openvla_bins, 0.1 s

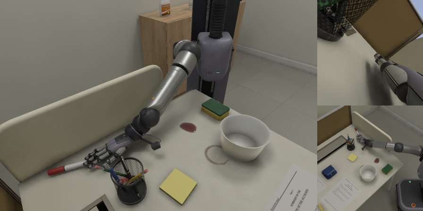R -152 199 642, -26 88 41, -84 0 -54, 25, tips 46 87 63, 22 120 82, 4 129 85, -15 122 82. Camera 1262, -5 -79 -61

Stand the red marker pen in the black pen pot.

128 128 128 128 128 128 75 128 128 128 128 128 128 128 128 129 128 128 128
